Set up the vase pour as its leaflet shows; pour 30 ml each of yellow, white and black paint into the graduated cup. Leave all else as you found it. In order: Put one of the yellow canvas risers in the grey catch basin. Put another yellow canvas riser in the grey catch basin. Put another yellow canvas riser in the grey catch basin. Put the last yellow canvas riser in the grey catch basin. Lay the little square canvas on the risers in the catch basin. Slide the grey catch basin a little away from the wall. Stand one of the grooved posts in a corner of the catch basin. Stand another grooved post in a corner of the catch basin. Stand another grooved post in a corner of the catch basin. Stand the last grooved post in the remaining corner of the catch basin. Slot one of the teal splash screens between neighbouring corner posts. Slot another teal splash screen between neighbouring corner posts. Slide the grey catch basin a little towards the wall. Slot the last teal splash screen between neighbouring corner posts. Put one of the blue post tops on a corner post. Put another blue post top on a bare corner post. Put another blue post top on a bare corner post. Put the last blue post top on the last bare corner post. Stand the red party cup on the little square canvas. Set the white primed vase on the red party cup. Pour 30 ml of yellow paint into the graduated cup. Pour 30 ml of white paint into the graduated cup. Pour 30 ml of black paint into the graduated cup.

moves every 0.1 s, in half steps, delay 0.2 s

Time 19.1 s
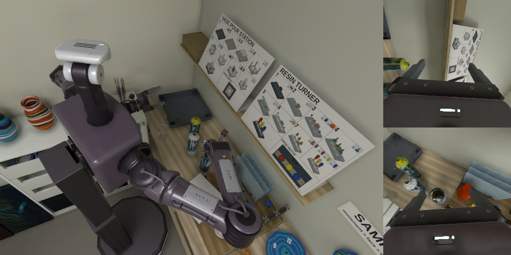C551 R557726406530577556588500453110e551651295 L479706474587483546485401492110e358680462

B511512535
B508508526
B505505517
hold
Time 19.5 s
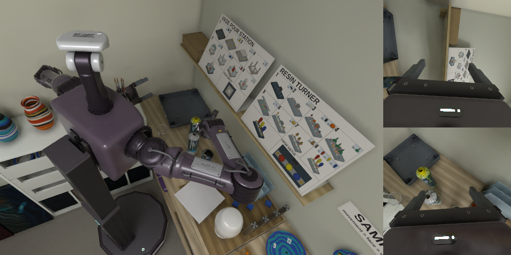C551 R548725433522577560594500466110e558651321 L460706489580483558486401490110e343680460

hold
hold
hold
hold
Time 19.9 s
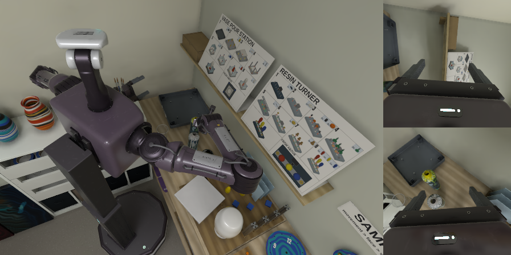C551 R546725437520577561595500469110e559651327 L456706491578483560486401490110e340680459

hold
hold
hold
hold
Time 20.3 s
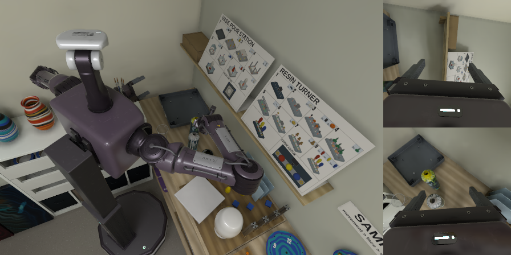C551 R546726437520577561595500469110e559651327 L457706491578483560486401490110e340680459

hold
E493505
E473518
E443538
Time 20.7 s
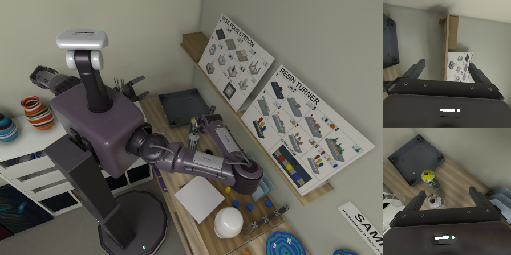C551 R546725437520577561595500469110e559651327 L457706491578483560486401490110e340680459

E410559
E382578
E362592
E353598
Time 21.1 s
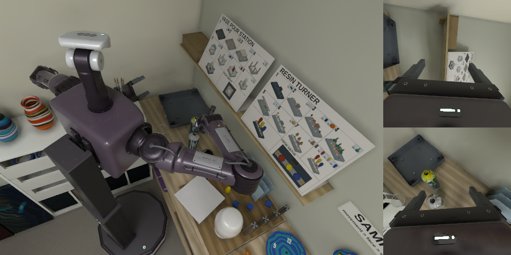C551 R546725437520577561595500469110e559651327 L457706491578483560486401490110e340680459

E354597
E367588
E390573
E422552
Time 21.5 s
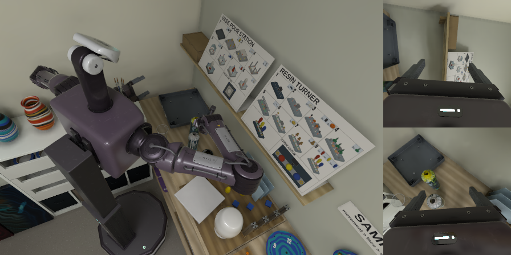C551 R546725437520577561595500469110e559651327 L457706491578483560486401490110e340680459

E456529
hold
hold
hold
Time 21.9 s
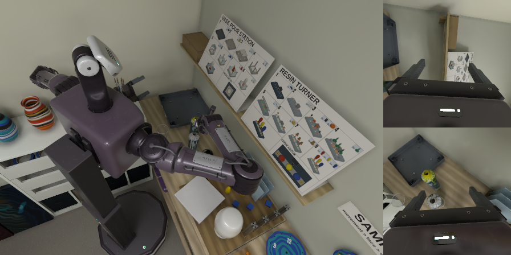C551 R546725437520577561595500469110e559651327 L457706491578483560486401490110e340680459

hold
hold
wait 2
Le496508489
Le490514479
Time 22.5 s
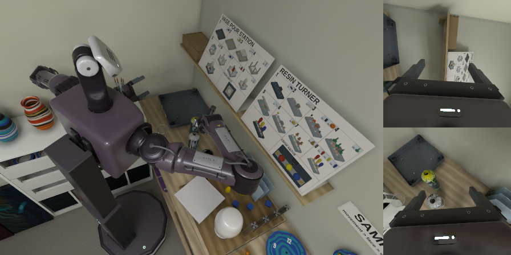C551 R546725437520577561595500469110e559651327 L457706491578483560486401490110e340680459

Le487514476
Le488516474
Le488518470
Le489518468
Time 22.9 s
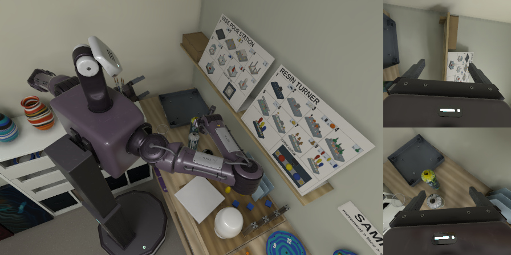C551 R546725437520577561595500469110e559651327 L457706491578483560486401490110e338682455

Le490520466
Le489524459
Le489526454
Le492528449
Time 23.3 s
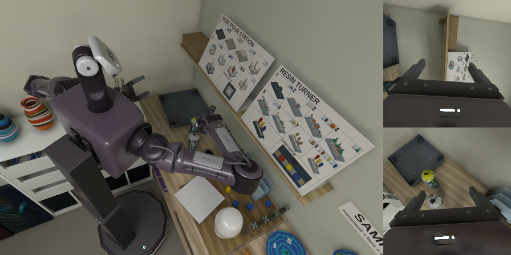C551 R546726437520577561595500469110e559651327 L457706491578483560486401490110e335686448

Le494532444
Le498534437
Le502536432
Le508538430
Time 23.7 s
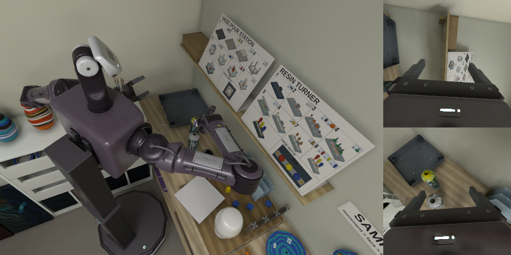C551 R546726437520577561595500469110e559651327 L457706491578483560486401490110e333692437

Le513538428
Le520538427
L498498499e527538427
Le534538427
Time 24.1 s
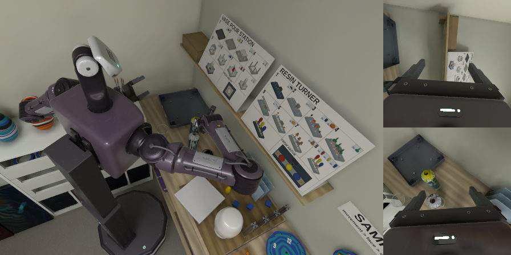C551 R546725437520577561595500469110e559651327 L457706491578483560486401490110e334700421

Le539536430
Le546536434
Le541528449
hold
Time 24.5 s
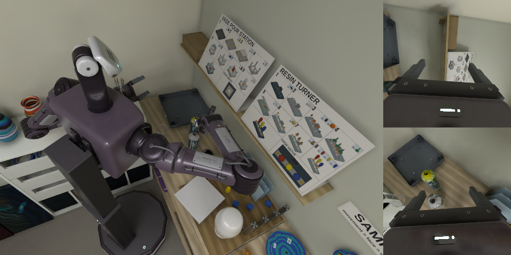C551 R546726437520577561595500469110e559651327 L457706491578483560486401490110e341708404

hold
hold
R504510478498510499460 L489486486507500490500
R514524453495522497460 L481470471514500480500
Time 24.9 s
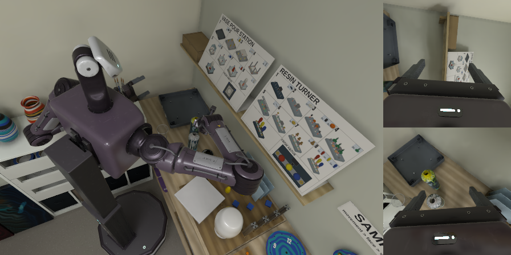C551 R546726437520577561595500469110e559651327 L457706491578483560486401490110e347711397

R526538426493534496460 L473454451524500469500
R535546406493546496500 L467440437530500461500
R542544402497554496460 L461436430533500456500
R546538407500558496462 L459434430535502452500
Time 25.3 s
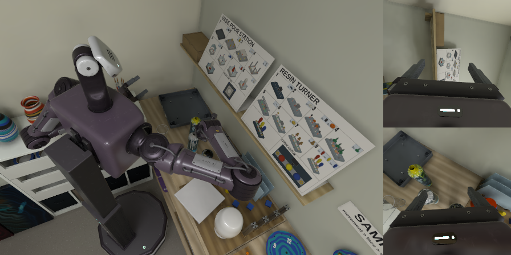C551 R551732425532579552587497451095e558653323 L453698484573462556469408477110e347709392

R547532414500558496500 L458436432535502452500
R547530418502558496500 L456436431535500452500
R548532417504558497500 L455438429536502453500
R549538415504558497500 L454438426536502453500
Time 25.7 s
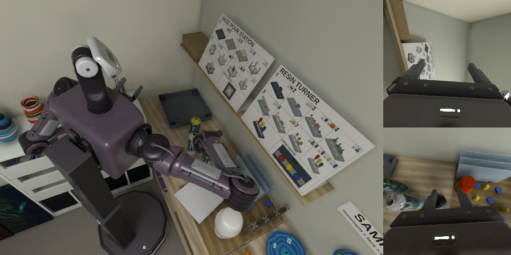C551 R561740405553578533558495419050e556657317 L444684468553426541441432456110e350708384

R551554416504556500500 L452440425536502453500
R552572421503552504500e500518504 L453442428536502455500
R549586433501542507500e502518505 L459450435531502460500
R543596445502530510500e503512508 L464460447526502466500
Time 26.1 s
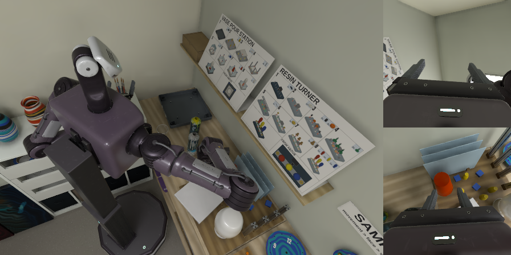C551 R572751387563577510518498402050e556659317 L434671452524405518423470444110e354711382

R535588461503520508500e503514513 L474470463519500476500
R523576471501514507500e506520514 L481482475512500484500
R510556485502508505500e508514520 L487492487
R500536496e506510519
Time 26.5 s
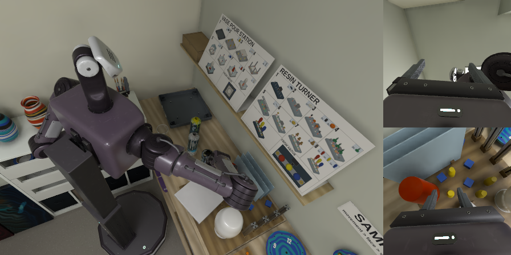C551 R582772376559581497496500400050e556662319 L428663442502400501419498441110e357713384

R497516501
hold
hold
hold
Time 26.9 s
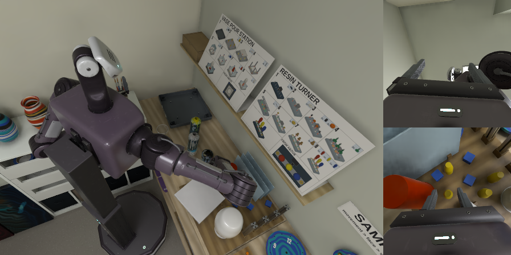C551 R583779375557582497494500400050e558665323 L427662441500400500419500441110e357714384

hold
L497498501
R496496503 L496498503
L495500502
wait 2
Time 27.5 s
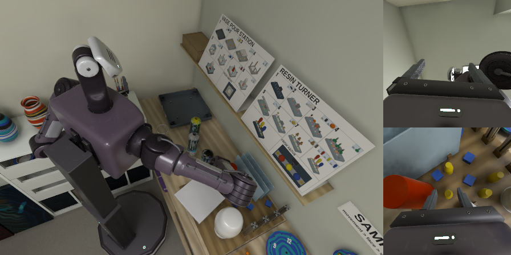C551 R583779375557582497494500400050e558665323 L428662441500400500419500441110e357714384

hold
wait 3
R497514496
R496530496
R496538496
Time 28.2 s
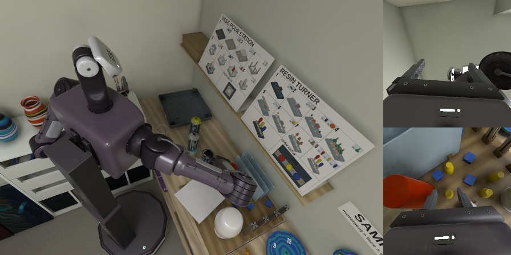C551 R583779375557582497494500400050e558665323 L427662441500400500419500441110e357714384

R496538498
R496532498
R496522498e498518513
R498510499e496514503
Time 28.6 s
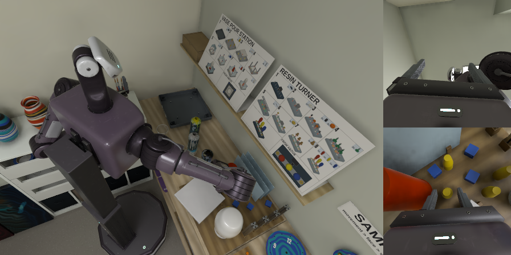C551 R583788374557582497494500400050e559668328 L427662441500400500419500441110e357714384

hold
R498498499500500500500
R496498500500500500460
R497498501500500500460
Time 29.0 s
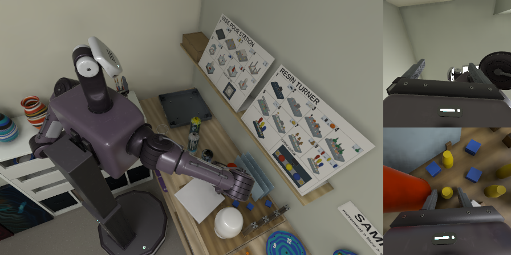C551 R583790374557582497494500400050e559671329 L427662441500400500419500441110e357714384

R497498501500500500460
hold
hold
R496498498498500499466
hold
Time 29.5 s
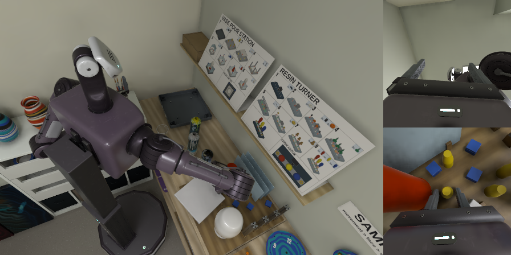C551 R583790374557582497494500400034e559671329 L427662441500400500419500441110e357714384

R498498499500500500500
hold
hold
hold
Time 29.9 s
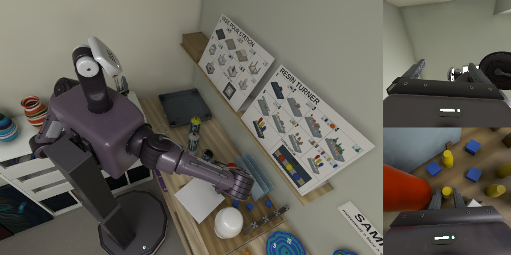C551 R583790374557582496494500400028e559671329 L427662441500400500419500441110e357714384

R498482499
R496464500
R489452504500498500500
R482444509501494498500
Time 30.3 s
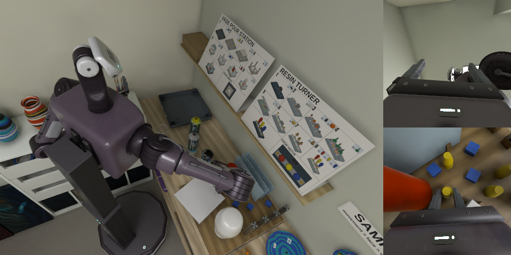C551 R583788374557582496494500400028e559670328 L428662441500400500419500441110e357714384

R467428517503486499500
R454410526503480499500
R449402535503478499500
R456404549503478499500
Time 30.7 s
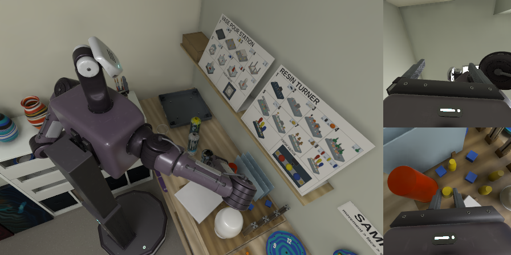C551 R577774377557582502502501400028e556665320 L427662441500400500419500441110e357714384

R472422575501478498500
R492446601501480498500
R512474615499484497500e539508597
R525494617499486497500e531506605
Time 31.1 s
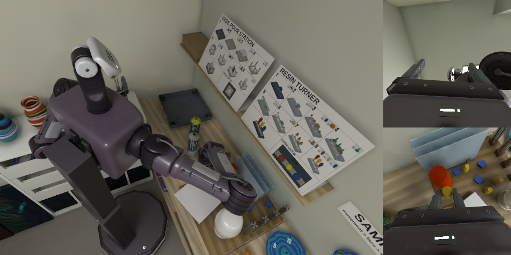C551 R570755391557581513519503402028e555661316 L427662440500400500419500441110e357714384

R521500620500486496500e524508605
R511498617499484497500e513508600
R496490616498484499500
R486488614499482502500
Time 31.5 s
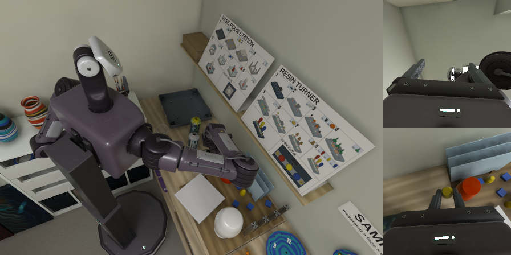C551 R575754417557580519530501405028e562663338 L428662441500400500419500441110e357714384

R482488600498484504500
R483488583498486504500
R486488560499488502500
R490492538500492500500
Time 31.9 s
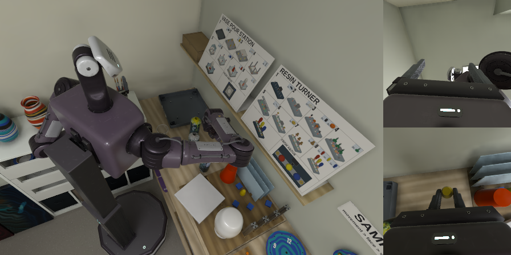C551 R573752441553582524541500409028e562665358 L427662441500400500419500441110e357714384

R494496517
hold
hold
hold
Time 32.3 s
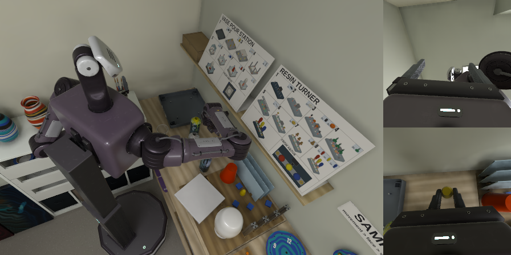C551 R571751449551582526546500411028e561665365 L427662441500400500419500441110e357714384

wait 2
R499498497
hold
R497498496
hold
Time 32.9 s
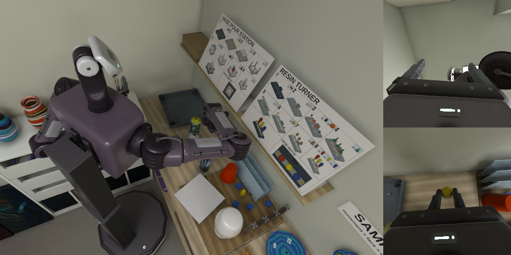C551 R571751448551582526546500411028e561665365 L427662441500400500419500441110e357714384

hold
hold
B501501503
B503502514
